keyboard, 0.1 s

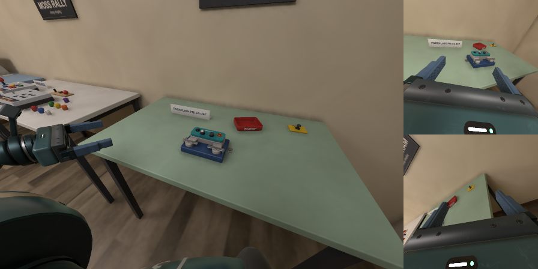R 511 181 91, 16 17 97, 88 42 -22, 110. L -284 218 314, 75 13 65, 66 1 -75, 110. Base. Head 18 35. Camera 390, 0 58 81, 100 0 0

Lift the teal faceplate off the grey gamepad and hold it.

B 22 8 0.5
